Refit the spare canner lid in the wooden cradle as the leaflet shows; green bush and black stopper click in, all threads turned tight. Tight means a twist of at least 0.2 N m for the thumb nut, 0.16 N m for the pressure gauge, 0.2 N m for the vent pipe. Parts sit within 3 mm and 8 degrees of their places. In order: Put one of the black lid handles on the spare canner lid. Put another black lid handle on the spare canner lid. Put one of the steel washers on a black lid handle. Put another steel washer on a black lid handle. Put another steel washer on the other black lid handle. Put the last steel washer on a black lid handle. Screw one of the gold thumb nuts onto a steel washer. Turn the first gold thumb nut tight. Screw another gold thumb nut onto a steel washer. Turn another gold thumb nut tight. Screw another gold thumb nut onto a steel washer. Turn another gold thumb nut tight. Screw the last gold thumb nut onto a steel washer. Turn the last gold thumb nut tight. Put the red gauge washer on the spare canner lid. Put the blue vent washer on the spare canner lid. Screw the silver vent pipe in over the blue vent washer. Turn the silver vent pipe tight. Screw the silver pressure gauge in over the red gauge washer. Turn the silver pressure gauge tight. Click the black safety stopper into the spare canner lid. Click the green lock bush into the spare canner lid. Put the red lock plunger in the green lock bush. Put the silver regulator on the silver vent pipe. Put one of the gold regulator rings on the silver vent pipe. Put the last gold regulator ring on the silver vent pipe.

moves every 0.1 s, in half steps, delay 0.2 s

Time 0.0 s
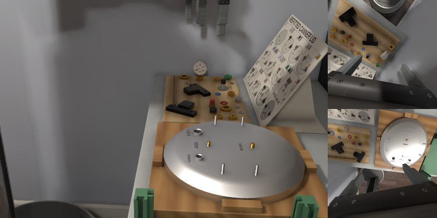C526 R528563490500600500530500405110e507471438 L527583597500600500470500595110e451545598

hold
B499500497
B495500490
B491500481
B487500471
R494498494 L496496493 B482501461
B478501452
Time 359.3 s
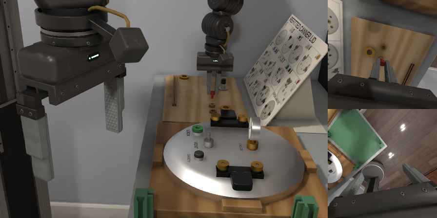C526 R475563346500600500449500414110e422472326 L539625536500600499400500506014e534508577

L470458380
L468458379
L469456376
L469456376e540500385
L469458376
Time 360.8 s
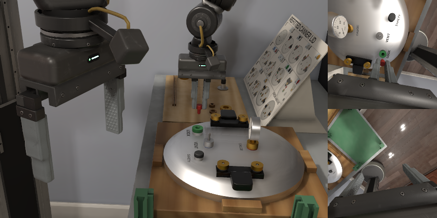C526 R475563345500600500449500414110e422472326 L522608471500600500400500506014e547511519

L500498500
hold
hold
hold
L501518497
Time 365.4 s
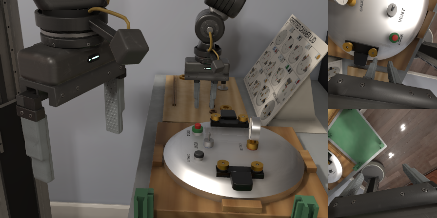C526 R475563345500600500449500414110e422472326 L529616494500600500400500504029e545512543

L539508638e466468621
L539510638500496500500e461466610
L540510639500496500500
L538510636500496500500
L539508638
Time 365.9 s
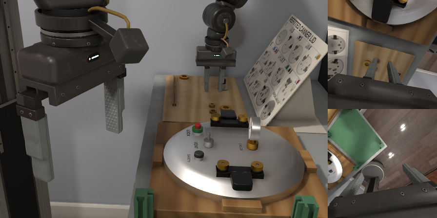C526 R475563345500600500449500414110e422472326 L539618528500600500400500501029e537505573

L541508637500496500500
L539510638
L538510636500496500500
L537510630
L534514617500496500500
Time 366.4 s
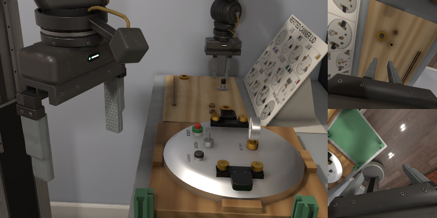C526 R475563345500600500449500414110e422472326 L550621566499600500400499497029e526500589

L529522597
L520528567
L510530536
L504524514
L501514502e507504489
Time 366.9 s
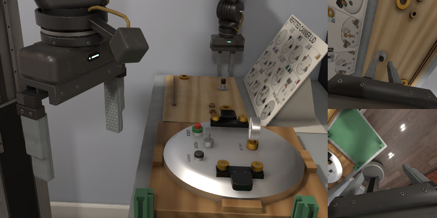C526 R475563345500600500449500414110e422472326 L555626584499600499400499496029e524503591

hold
hold
hold
hold
L499514498
L499528498502500499500
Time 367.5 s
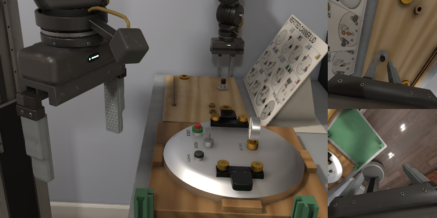C526 R475563345500600500449500414110e422472326 L556628584499600500400499496029e525503589

L499532498
L500524500
L500520500
L498518501
hold
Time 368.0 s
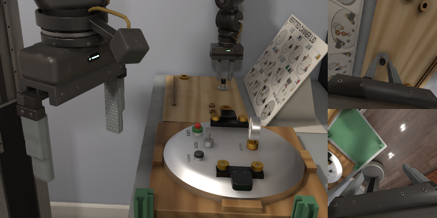C526 R475563345500600500449500414110e422472326 L556634584500600500400500496029e527509586

L499504498
L500500500
L500500500500500500480
hold
hold
hold
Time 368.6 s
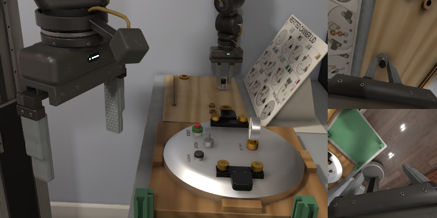C526 R475563345500600500449500414110e422472326 L556636584500600500400500496018e527510585

hold
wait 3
L500488500
L499474498
L497462483
L492458463
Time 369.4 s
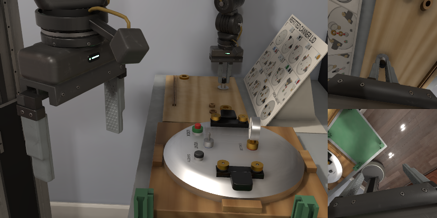C526 R475563345500600500449500414110e422472326 L555634584500600500400500496017e526508586

L486460434
L480464409
L476466384
L473466371
L472466365
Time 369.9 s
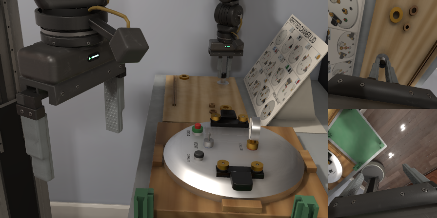C526 R475563345500600500449500414110e422472326 L551624566500600500400500496017e527502588

L471466363e536502455
L470466366e542504442
L472466365e545508431
L471466363e547508420
L470466366
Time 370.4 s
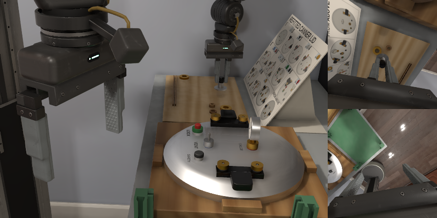C526 R475563345500600500449500414110e422472326 L544616533500600500400500496017e536502576

L471466368500498500500
L471466363
L470466366
L470466366e533498373
L472466365
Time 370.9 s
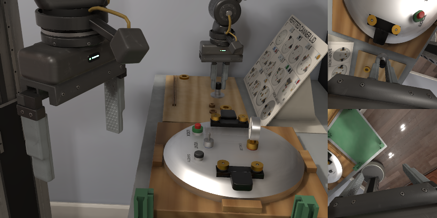C526 R475563345500600500449500414110e422472326 L537607500500600500400500495017e546505550

L472466365
L471468371
L472474381
L479490403
L484506428
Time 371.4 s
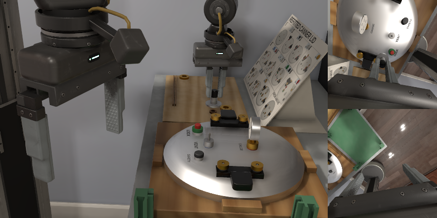C526 R475563345500600500449500414110e422472326 L530599467500600500400500495017e549504518

L491516461
L496518486
L499514498
hold
hold
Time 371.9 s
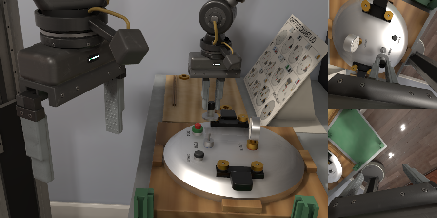C526 R475563345500600500449500414110e422472326 L527602457500600500400500495017e546507508

hold
hold
L501514490
L500528481
L500538484
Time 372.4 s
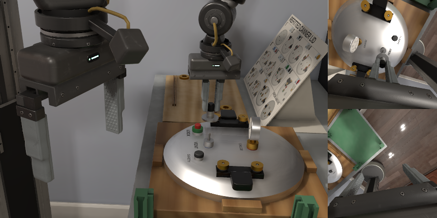C526 R475563345500600500449500414110e422472326 L527604456500600500400500495017e546508508

L500534488
L500520496
L500508500
hold
hold
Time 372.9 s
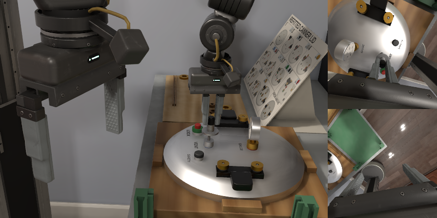C526 R475563345500600500449500414110e422472326 L527610454500600500400500495017e544512505

hold
L497502499
L497506499
L498510501
L498510501
L498510501
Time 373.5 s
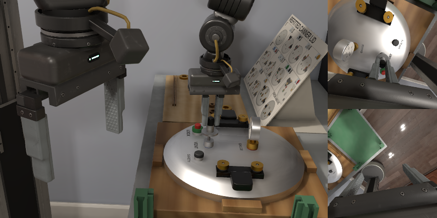C526 R475563345500600500449500414110e422472326 L527611454500600500400500495017e544513505

L500510500
L500512500
L500512500
L500512500
L500512500
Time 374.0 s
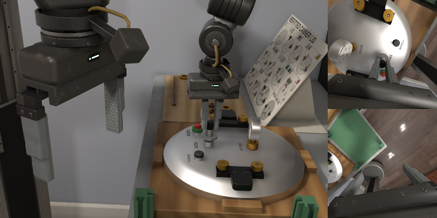C526 R475563345500600500449500414110e422472326 L527614454500600500400500495017e543515505

L500508500
hold
hold
L500500500498500501510
hold
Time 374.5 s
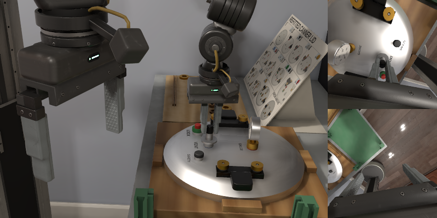C526 R475563345500600500449500414110e422472326 L527616454500600500400500495017e543516504

hold
hold
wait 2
L500494500
L500482500
L502470503500496500500
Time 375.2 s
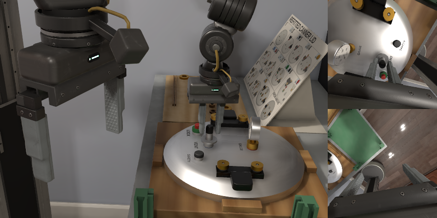C526 R475563345500600500449500414110e422472326 L527616454499600500400499495027e543516505

L503462512500490500500
L506466529500484500500
L513476553500480500500
L522490578500474500522e516486577
L529502602500468500500e513490598
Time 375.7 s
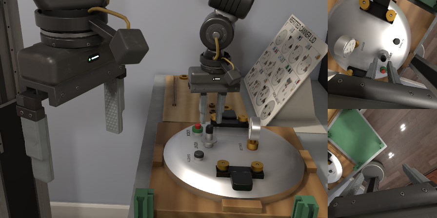C526 R475563345500600500449500414110e422472326 L528608458500600499401500487027e546511511

L534510617500462500500
L534520625500460500500
L535526626500458500500
L535532626501458502500
L533534623500458500500
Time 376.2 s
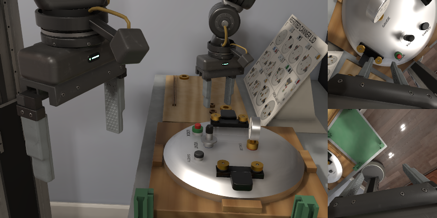C526 R475563345500600500449500414110e422472326 L536610484500600499409500459049e546510540

L534536625500458500500
L534538622500460500500
L534538622500460500500e468494582
L532540619500460500500
L530540611500462500500
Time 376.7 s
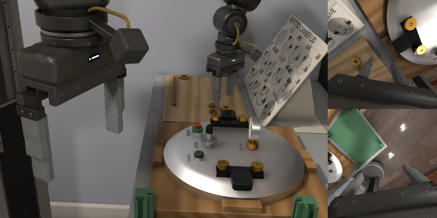C526 R475563345500600500449500414110e422472326 L545619515500600500429499429049e539511565

L526540592500468500500
L519542570502474499500
L513540544502482499500
L505532520
L502520503
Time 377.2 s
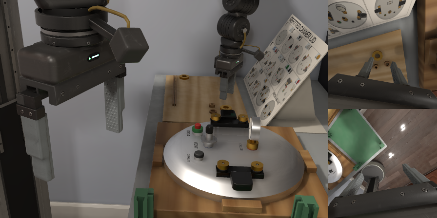C526 R475563345500600500449500414110e422472326 L551631539500600500453500412049e534513574

L500508500499500498500
hold
hold
hold
hold
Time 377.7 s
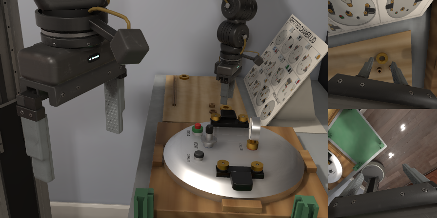C526 R475563345500600500449500414110e422472326 L552633540500600500454500411049e533514573

hold
L499514498
L500528500
L498532501
L500524500
L500520500
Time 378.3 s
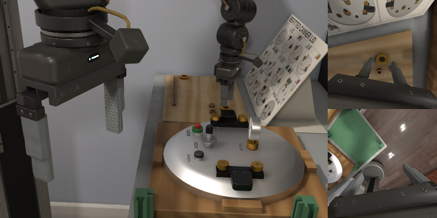C526 R475563345500600500449500414110e422472326 L551637540500600500454500411049e533517571

L500518500
hold
L500504500
hold
L498500501501500502479
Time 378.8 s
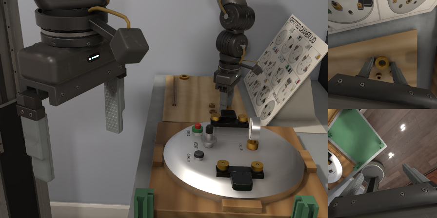C526 R475563345500600500449500414110e422472326 L552641540500600500454500411049e533520570

hold
L500500500500500500500
hold
hold
hold
hold
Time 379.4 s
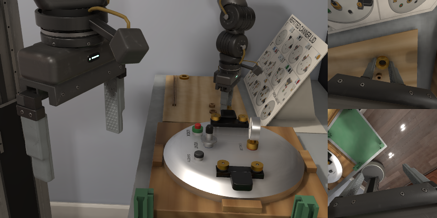C526 R475563345500600500449500414110e422472326 L551641540500600500454500411034e533520569

L500500500500500500490
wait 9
L500488500
L499474498
L499458494
L494448483
L487446459
L479450431e519480481
L471452405e526488461
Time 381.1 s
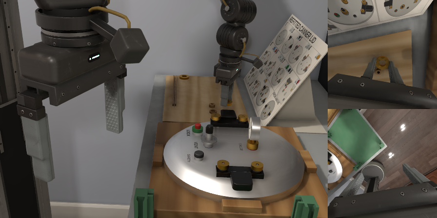C526 R475563345500600500449500414110e422472326 L550631536500600500454500411034e534514573

L466452390e529496447
L464452384e531502435
L462452383e531504425
L462450380e531502413
L462452383e530502402
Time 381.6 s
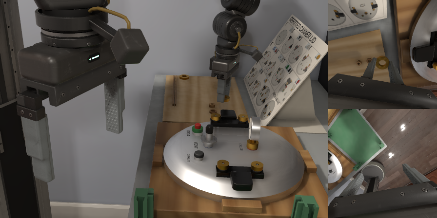C526 R475563345500600500449500414110e422472326 L543620513500600500454500411034e541513559

L462452383e527498395
L462450380
L462450380
L462452383e514480377
L463456389e510464374
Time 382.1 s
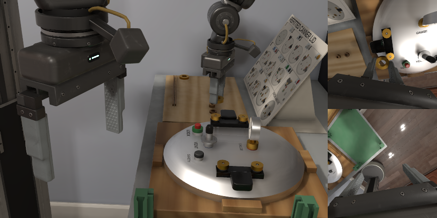C526 R475563345500600500449500414110e422472326 L533608483500600500454500411034e547512534

L469464402e506454382
L473480418e497468403
L481498439
L488512465
L496518486
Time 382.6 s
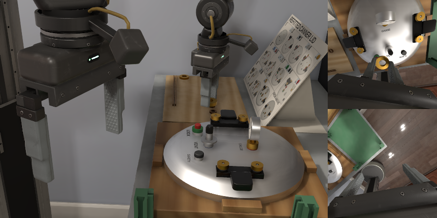C526 R475563345500600500449500414110e422472326 L525600459500600500454500411034e547505508

hold
L501506502
hold
hold
hold
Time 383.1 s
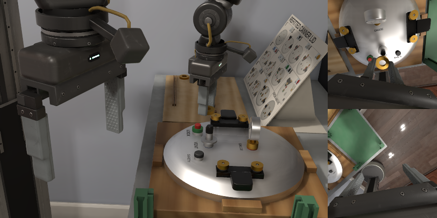C526 R475563345500600500449500414110e422472326 L524603456500600500454500411034e546507506

L510514497
L517530494
L515538493
L507534496
L502520499
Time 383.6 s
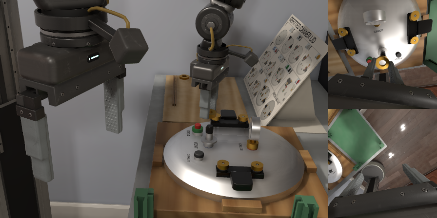C526 R475563345500600500449500414110e422472326 L527607455500600500454500411034e545510505

hold
L500500500
hold
hold
L500502500
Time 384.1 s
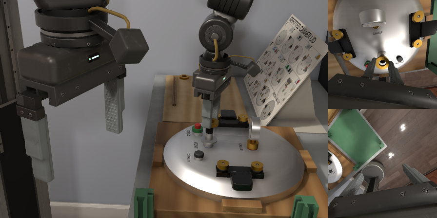C526 R475563345500600500449500414110e422472326 L527610455500600500454500411034e544512505

L500506500
L498508501
L498510501
L500510500
L500510500
L500510500
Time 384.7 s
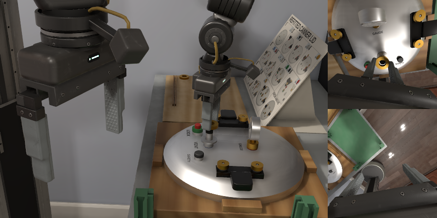C526 R475563345500600500449500414110e422472326 L527612455500600500454500411034e544513505

L500510500
L500510500
L500510500
L498512501
L498512501
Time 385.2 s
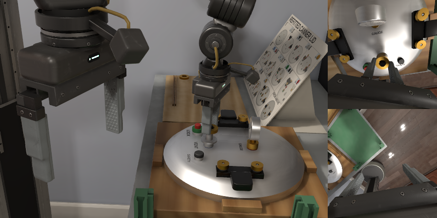C526 R475563345500600500449500414110e422472326 L527615455500600500454500411034e543515505

L501512502
L501510502
L500510500
L500510500
L500510500
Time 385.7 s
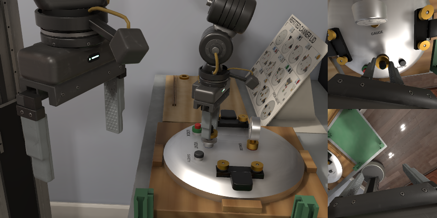C526 R475563345500600500449500414110e422472326 L527618455500600500454500411034e542517504

L500510500
L500508500
hold
hold
L498502501500500500513
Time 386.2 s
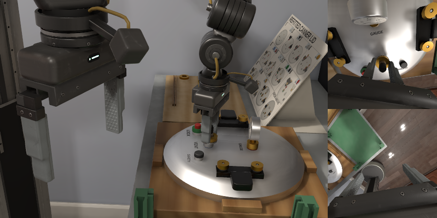C526 R475563345500600500449500414110e422472326 L527620455500600500454500411034e542518504

hold
hold
L500500500
L500496500
L500488500
L500474500
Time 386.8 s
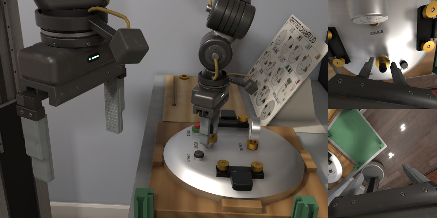C526 R475563345500600500449500414110e422472326 L527620455500600500454500411047e542518504

L500454500
L502440503
L503444520500498500500
L500462542500496500518
L501480574500492500500e518478564
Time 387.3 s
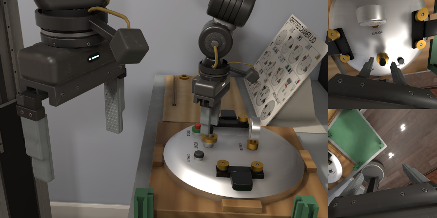C526 R475563345500600500449500414110e422472326 L527611455500600500454500411047e545512507

L504490598500492500500e516484588
L504496622501490502500e511490615
L503500636501490502500e504490631
L505500642500490500500
L503500641500490500500
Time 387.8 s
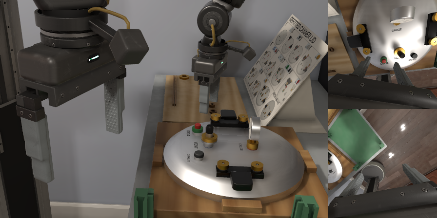C526 R475563345500600500449500414110e422472326 L528607477500600500460500408065e548508530

L503500643501490502500
L503500641501490502500
L505500642500490500500
L503500641500490500500
L502502642500490500500
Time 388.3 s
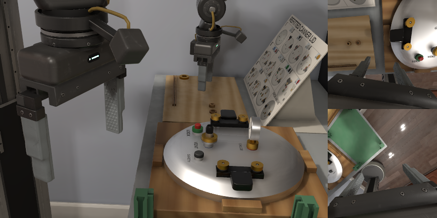C526 R475563345500600500449500414110e422472326 L529606512500600500468500405065e541503566

L501504640500490500500
L499508641500488500500
L500510638500488500500
L496514640502490499500
L494518640500490500500
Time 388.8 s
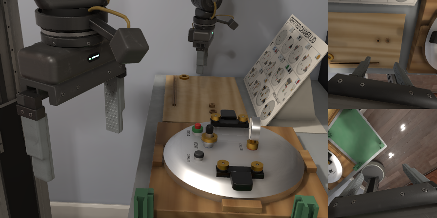C526 R475563345500600500449500414110e422472326 L530608547499600500477500403065e522495595

L489524636500490500500
L484532636500490500500
L478544633501490497500
L473552624499490498500
L472558615500490500500
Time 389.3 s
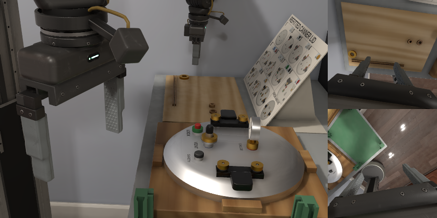C526 R475563345500600500449500414110e422472326 L528614581499600500486500401065e509490606

L474558600500490500500
L481556572
L485552549502494499500
L493540523
L496524509
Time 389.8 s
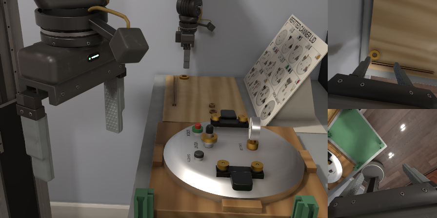C526 R475563345500600500449500414110e422472326 L522628606499600500493500400065e511498603

L500512500
hold
L499500498
hold
hold
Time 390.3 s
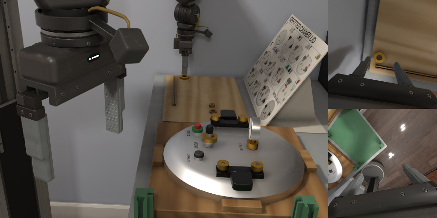C526 R475563345500600500449500414110e422472326 L521633608500600500494500400065e512501602

hold
L500516500
L500530500
L499532498e501534490
L500526500
L498520501
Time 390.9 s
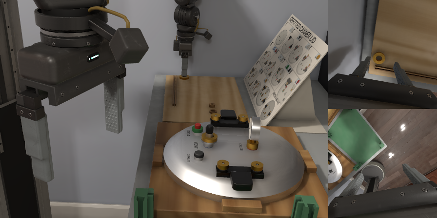C526 R475563345500600500449500414110e422472326 L521637607500600500494500400065e513505600

L500518500
L500510500
L500504500
hold
L500500500500500500462
